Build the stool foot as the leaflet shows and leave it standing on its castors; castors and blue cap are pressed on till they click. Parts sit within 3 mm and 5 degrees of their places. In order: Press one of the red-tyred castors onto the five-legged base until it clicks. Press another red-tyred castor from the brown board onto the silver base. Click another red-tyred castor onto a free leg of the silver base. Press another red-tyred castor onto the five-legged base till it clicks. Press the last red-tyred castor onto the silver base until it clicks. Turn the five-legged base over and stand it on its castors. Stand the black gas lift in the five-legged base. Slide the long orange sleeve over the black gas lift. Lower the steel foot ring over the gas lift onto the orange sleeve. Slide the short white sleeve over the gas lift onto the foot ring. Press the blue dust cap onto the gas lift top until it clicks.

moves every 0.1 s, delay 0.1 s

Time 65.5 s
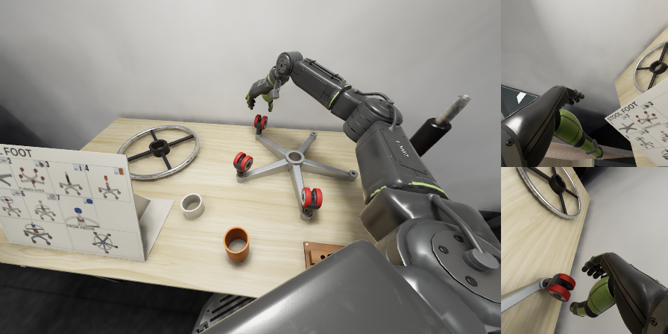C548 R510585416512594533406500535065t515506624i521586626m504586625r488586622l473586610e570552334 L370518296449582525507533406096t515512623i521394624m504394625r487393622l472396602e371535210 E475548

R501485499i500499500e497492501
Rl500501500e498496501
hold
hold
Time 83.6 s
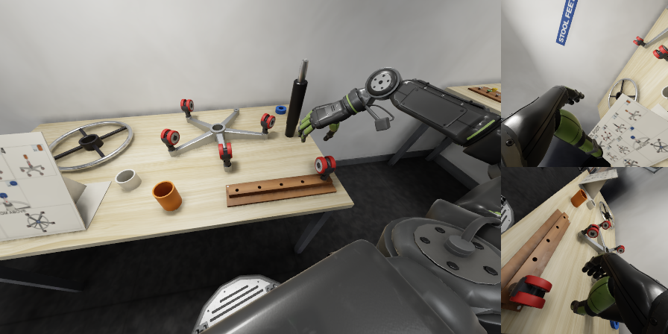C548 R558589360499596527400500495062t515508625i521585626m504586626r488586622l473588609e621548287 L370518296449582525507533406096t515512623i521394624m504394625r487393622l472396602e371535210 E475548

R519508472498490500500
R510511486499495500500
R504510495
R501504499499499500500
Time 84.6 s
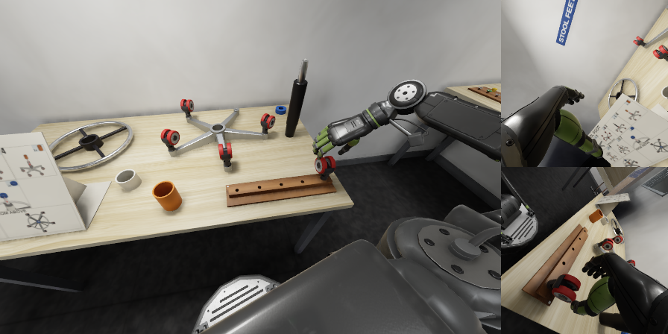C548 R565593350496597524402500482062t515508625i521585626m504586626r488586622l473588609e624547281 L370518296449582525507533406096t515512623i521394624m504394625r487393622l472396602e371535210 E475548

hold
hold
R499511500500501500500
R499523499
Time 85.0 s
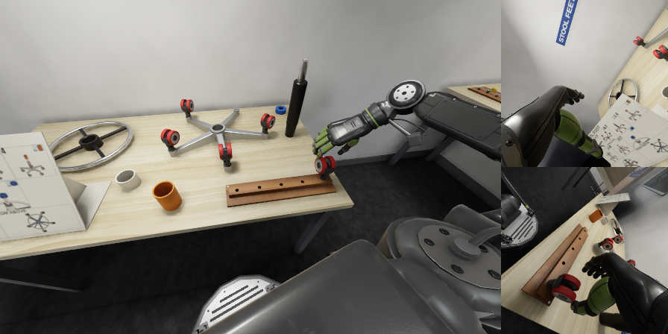C548 R565595351496597524401500483062t515508625i521585626m504586626r488586622l473588609e624547281 L370518296449582525507533406096t515512623i521394624m504394625r487393622l472396602e371535210 E475548

R500526499
R500522500
R499520500
R499518499
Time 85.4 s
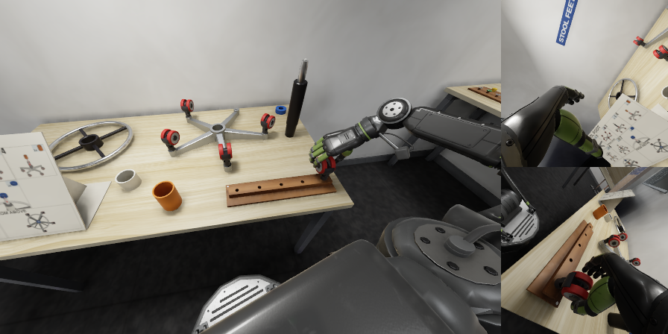C548 R565606351496597524401500483062t515508625i521585626m504586626r488586622l473588609e623547282 L370518296449582525507533406096t515512623i521394624m504394625r487393622l472396602e370535210 E475548

R500511499
hold
hold
Rt500504500i500497500m500495500r500495500l500494500
hold
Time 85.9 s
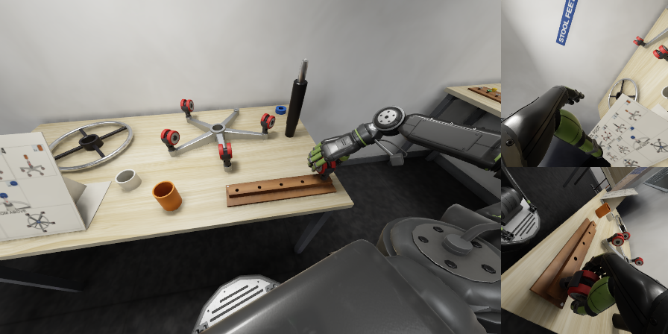C548 R565609350496597524401500483062t515508625i521585626m504586626r488586622l473588609e623547282 L370518296449582525507533406096t515512623i521394624m504394625r487393622l472396602e371535210 E475548

Rt500504500i500496500m500495500r500495500l500494500
Rt500504500i500496500m500495500r500495500l500494500
Rt500504500i500496500m500495500r500495500l500494500
Rt500504500i500495500m500494500r500495500l500494500
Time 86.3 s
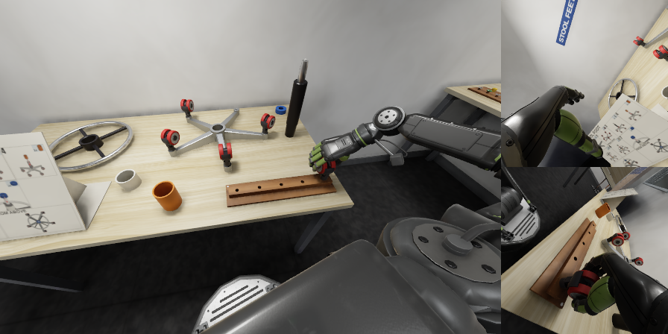C548 R565609350496597524401500483052t515513625i521580626m504579626r488579622l473579609e623547282 L370518296449582525507533406096t515512623i521394624m504394625r487393622l472396602e371535210 E475548

Rt500504500i500495500m500494500r500495500l500494500
Rt500499500i500494500m500494500r500494500l500495500
Ri500494500m500499500r500494500l500495500
Ri500493500r500499500l500495500
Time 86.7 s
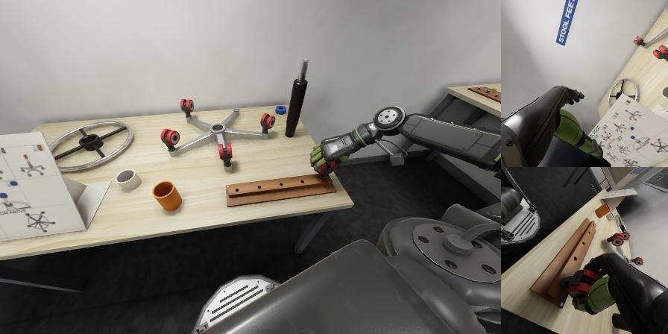C548 R565609350496597524401500483045t515514625i521574626m504573626r488573622l473572609e623547282 L370518296449582525507533406096t515512623i521394624m504394625r487393622l472396602e371535210 E475548

Rt500502500i500498500m500498500r500499500l500497500
Rt501516498i500493498m500495498r500498499
Rt502530493i500487496m500491497r500496499
Rt503538489i500481494m501490496r500495499
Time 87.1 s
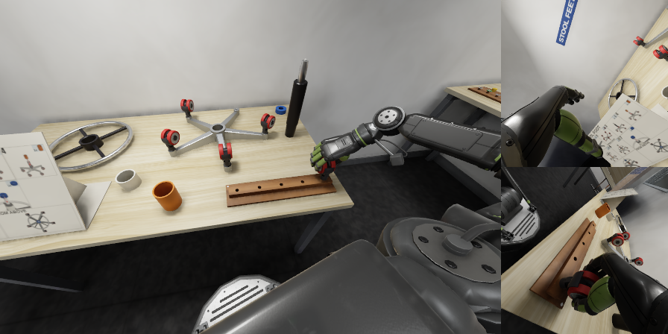C548 R565609350496597524401500483042t515514625i521572626m504571625r488571622l473568609e623547282 L370518296449582525507533406096t515512623i521394624m504394625r487393622l472396602e371535210 E475548

R499499500r500495499
Rt502537489i499479494m501488497l500498500
Ri499479494m500488497
hold
hold
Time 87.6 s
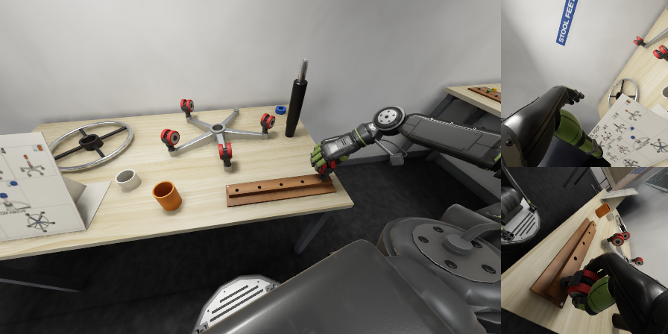C548 R565609350496597524401500483040t516516624i520572625m504571626r487571622l473566609e623547282 L370518296449582525507533406096t515512623i521394624m504394625r487393622l472396602e370535210 E475548

R499490500
R499480500
R499469500
R499461500
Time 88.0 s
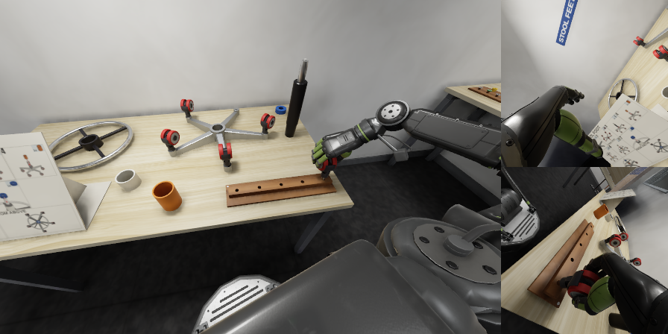C548 R565602350496597524401500483040t516516624i520572625m504571626r487571622l473566609e623547281 L370518296449582525507533406096t515512623i521394624m504394625r487393622l472396602e370535210 E475548

R500454500500501500500
R500452500
R499450500
R499448500t500537489r501494499
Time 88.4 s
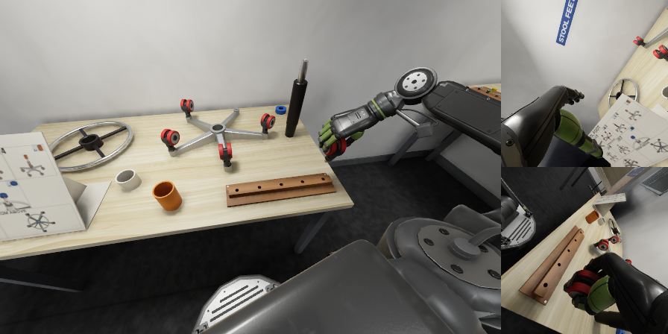C548 R565581350496597524401500484040t516516624i520572625m504571626r487570622l473566609e623547282 L370518296449582525507533406096t515512623i521394624m504394625r487393622l472396602e370535210 E475548

R499448500
R499450500
R499459500
R500470500
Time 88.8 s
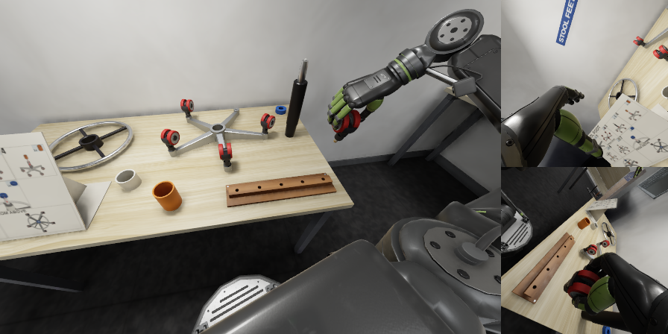C548 R565561350496597524401500484040t516516625i520572625m504571626r488570622l473566609e621548289 L370518296449582525507533406096t515512623i521394624m504394625r487393622l472396602e371535210 E475548

R500484500
hold
R499499500
hold
B501500501
B507497506
